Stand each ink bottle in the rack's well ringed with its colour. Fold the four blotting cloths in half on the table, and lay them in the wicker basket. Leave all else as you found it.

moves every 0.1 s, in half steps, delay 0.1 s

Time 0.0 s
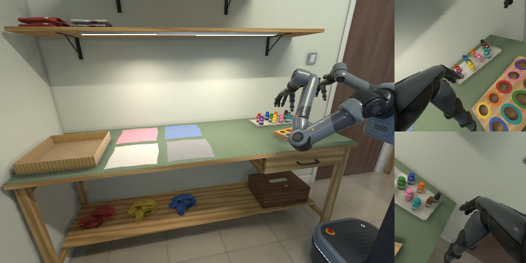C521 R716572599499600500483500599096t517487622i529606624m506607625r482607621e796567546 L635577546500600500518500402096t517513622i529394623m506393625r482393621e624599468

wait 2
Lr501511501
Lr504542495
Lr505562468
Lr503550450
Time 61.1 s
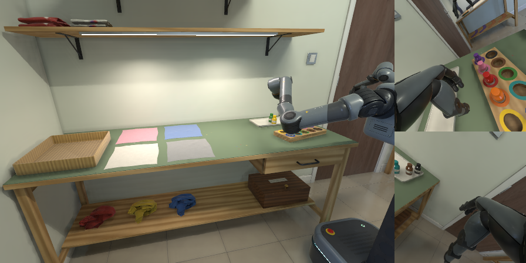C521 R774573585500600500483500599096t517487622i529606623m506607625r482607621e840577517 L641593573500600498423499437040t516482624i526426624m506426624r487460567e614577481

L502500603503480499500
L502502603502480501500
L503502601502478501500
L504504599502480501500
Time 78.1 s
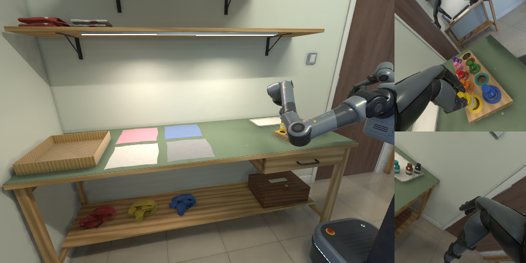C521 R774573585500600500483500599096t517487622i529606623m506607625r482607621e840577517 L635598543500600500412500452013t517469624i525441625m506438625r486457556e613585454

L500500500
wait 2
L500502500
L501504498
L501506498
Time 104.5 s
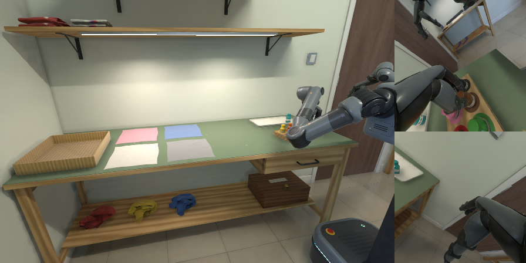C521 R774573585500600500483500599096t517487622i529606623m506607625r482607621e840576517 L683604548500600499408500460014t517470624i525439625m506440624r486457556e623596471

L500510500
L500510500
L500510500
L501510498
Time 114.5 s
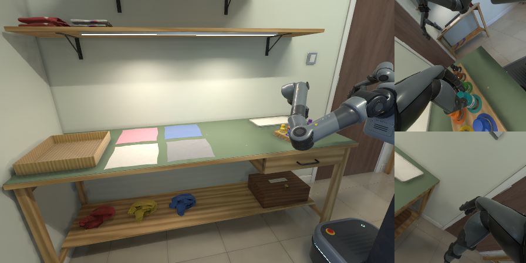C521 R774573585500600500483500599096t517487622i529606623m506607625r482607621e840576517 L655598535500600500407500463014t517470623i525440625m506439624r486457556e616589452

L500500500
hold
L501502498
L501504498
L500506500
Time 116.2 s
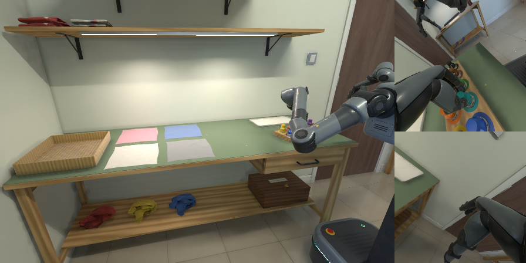C521 R774573585500600500483500599096t517487622i529606623m506607625r482607621e840576517 L655605535500600500407500462014t517470623i525440625m506439624r486457556e617591449

L500510500
L500510500
L500498500500500500500
L500498500
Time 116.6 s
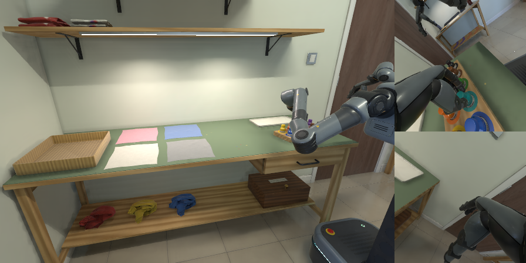C521 R775572584500600500483500599096t517487622i529606623m506607625r482607621e840576517 L655606535500600500407500462014t517470623i525441624m506439624r486457556e617591449

hold
hold
hold
hold
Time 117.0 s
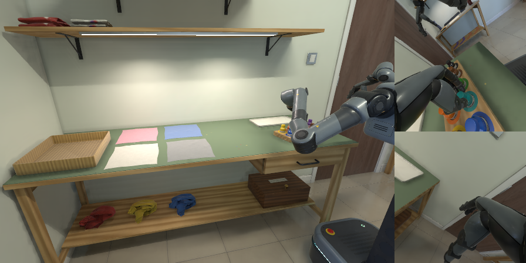C521 R774573584500600500483500599096t517487622i529606623m506607625r482607621e840576517 L655606535500600500407500462014t517470623i525440624m506439624r486457556e617591449

Lt501490498i500505499m500504499
Lt501500500i500501500m500501500
Lt500501500i500499500m500499500
Lt500501500i500498500m500498500
Lt500501500i500498500m500498500
Lt500502500i500497500m500497500
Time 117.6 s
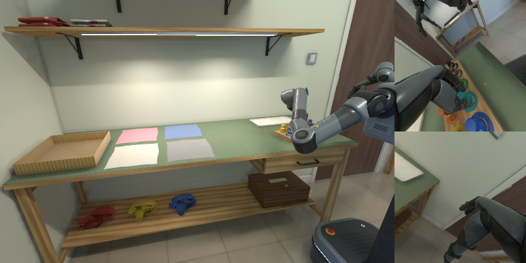C521 R774573585500600500483500599096t517487622i529606623m506607625r482607621e840576517 L655606535500600500407500462019t517472624i525438625m506436625r486457556e617591449

Lt500509500i501490500m500492500r500502504
Lt500509500i501488500m500490500r500501505
Lt500506500r500501505
Lr500501505
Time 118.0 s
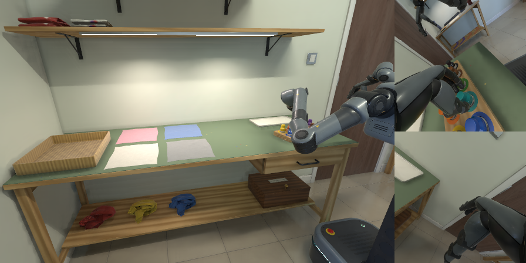C521 R774573585500600500483500599096t517487622i529606623m506607625r482607621e840576517 L655606535500600500407500462038t517481624i526427625m506427625r487458561e617591449

Lr500501505
Lr500501504
hold
hold
L500494500
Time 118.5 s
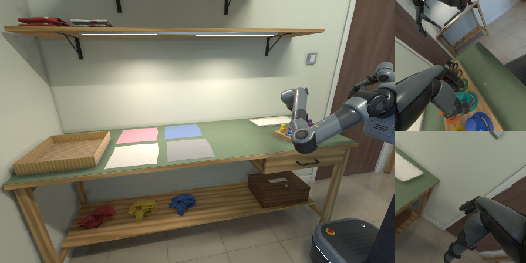C521 R774573585500600500483500599096t517487622i529606623m506607625r482607621e840576517 L655606535500600500407500462039t517481624i526425625m506426625r487460566e617591449

L500484500
L500470500
L500456500500498500500
L500442504500494500500
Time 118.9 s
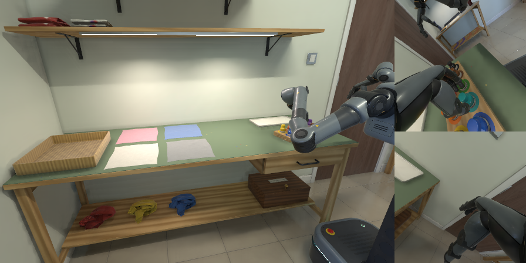C521 R774573585500600500483500599096t517487622i529606623m506607625r482607621e840576517 L655601535500600500407500462039t517481624i526425625m506426625r487460566e616590451

L498436510500486500500
L497444518500478500500
L498458525500472500500
L497470527500468500500
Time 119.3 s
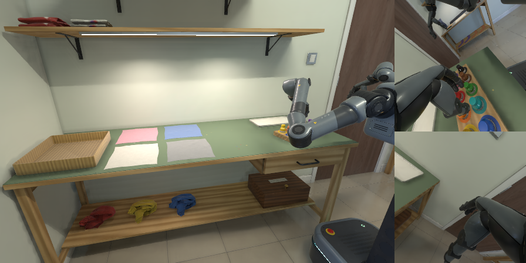C521 R774573585500600500483500599096t517487622i529606623m506607625r482607621e840576517 L655588539500600500414500448039t517481624i526425625m506426625r487460566e613585456

L497480527500468500500
L497482527500468500500
L495482526500468500500
L497482527501468498500
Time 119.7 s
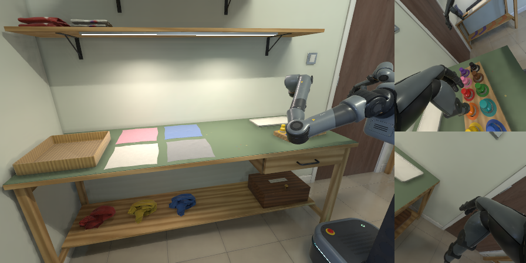C521 R774573585500600500483500599096t517487622i529606623m506607625r482607621e840576517 L654584544500600500427500431039t517481624i526425625m506426625r487460566e612582458

L497482527501468498500
L496482529502466501500
L495484528502466501500
L497482527500468500500
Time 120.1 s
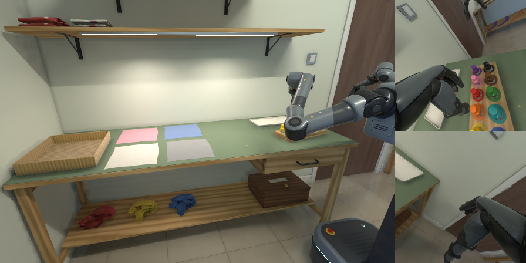C521 R774573585500600500483500599096t517487622i529606623m506607625r482607621e840576517 L653580551500600500446500416039t517481624i526425625m506426625r487460566e611579461

L497482527500468500500
L497482527500468500500
L495482526502468501500
L496484524502470501500
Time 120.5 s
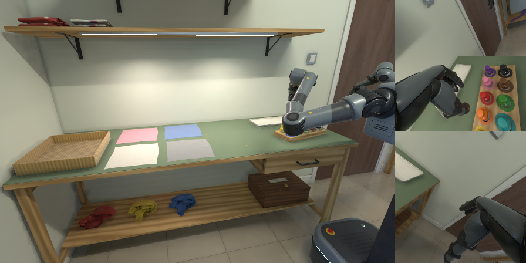C521 R774573585500600500483500599096t517487622i529606623m506607625r482607621e840576517 L652576556500600500468500405039t517481624i526425625m506426625r487460566e609574465

L497484523500472500500
L498486521500478500500
L497490516500482500500
L498494510500488500500
